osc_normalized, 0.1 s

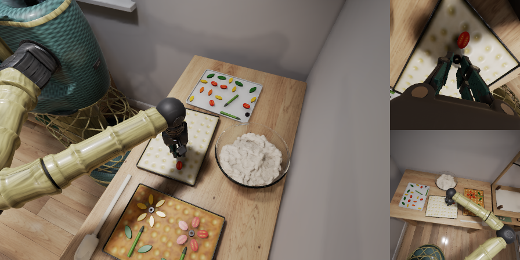R 661 -317 66, 0 3 -100, -96 -27 -1, 19. Camera 836 -698 802, -15 54 -83, 98 22 -4

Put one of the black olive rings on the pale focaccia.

[0.000, -0.003, -0.036, 0.000, 0.000, 0.000, 0.69]
